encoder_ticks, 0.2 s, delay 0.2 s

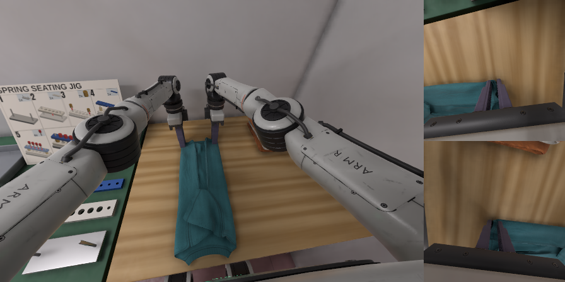R joints 86 -11 -118 9 -59 87 108, 610 -77 775, -10 4 -99, -99 0 10, 18. L joints 84 -14 -102 3 104 -89 -73, 606 69 775, -11 -3 -99, 99 1 -11, 16. Torso joints 274. Base. Head -7 46. Camera 149 -10 1244, 69 -8 -72, -12 -99 0
3023,1926,701,2151,1373,3035,3280,18,3001,1886,883,2077,3236,1034,1221,16,274,0,0,2048,1969,2570

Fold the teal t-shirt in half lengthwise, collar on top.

3048,1969,682,2252,1395,3008,3321,9,3034,1949,732,2224,3390,1073,1287,9,275,0,0,2048,1970,2569
